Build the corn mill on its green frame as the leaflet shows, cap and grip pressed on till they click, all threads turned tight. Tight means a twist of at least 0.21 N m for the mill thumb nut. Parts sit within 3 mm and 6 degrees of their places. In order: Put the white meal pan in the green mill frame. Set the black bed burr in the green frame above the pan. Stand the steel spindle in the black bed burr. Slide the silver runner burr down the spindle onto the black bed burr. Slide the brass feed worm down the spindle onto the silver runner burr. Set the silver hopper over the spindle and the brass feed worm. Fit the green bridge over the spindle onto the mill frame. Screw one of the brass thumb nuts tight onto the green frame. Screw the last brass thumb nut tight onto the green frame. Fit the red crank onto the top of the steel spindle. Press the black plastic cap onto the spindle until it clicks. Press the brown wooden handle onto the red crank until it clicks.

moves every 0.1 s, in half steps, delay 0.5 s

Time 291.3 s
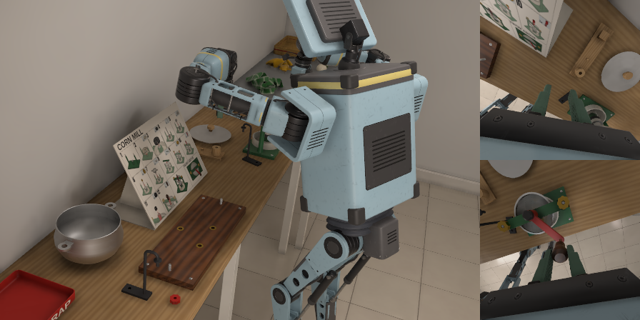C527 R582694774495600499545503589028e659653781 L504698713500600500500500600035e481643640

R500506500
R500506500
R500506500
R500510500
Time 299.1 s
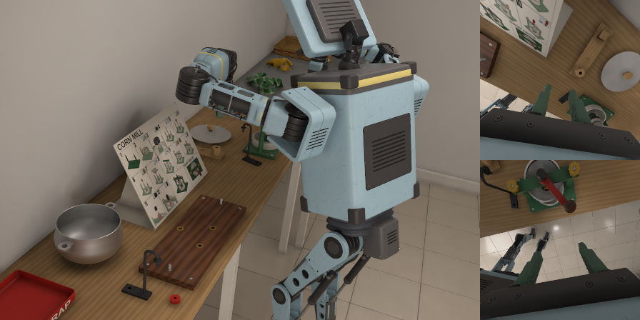C527 R596681757500600501535500594070e667645780 L504698713500600500500500600035e481643640

hold
hold
hold
hold
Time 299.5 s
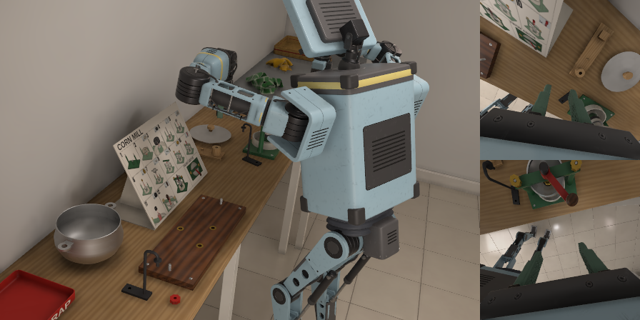C527 R598679755500600500535500594070e668643780 L504698713500600500500500600035e481643640

hold
hold
hold
hold
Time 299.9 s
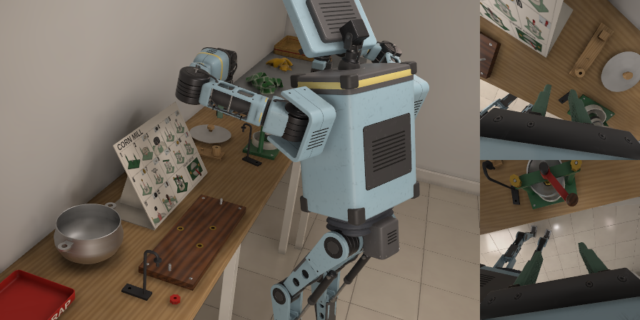C527 R598679755500600500535500594070e668643780 L504698713500600500500500600035e481643640

hold
hold
hold
hold
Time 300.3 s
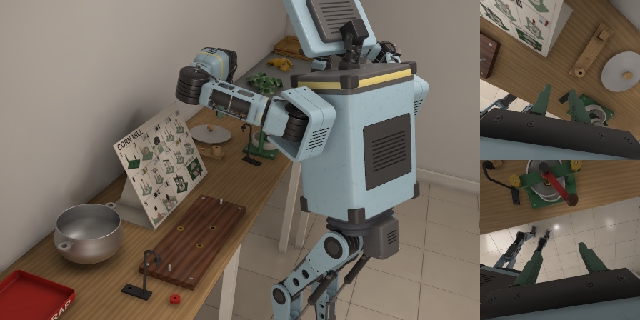C527 R598679755500600500535500594070e668643780 L504698713500600500500500600035e481643640

done
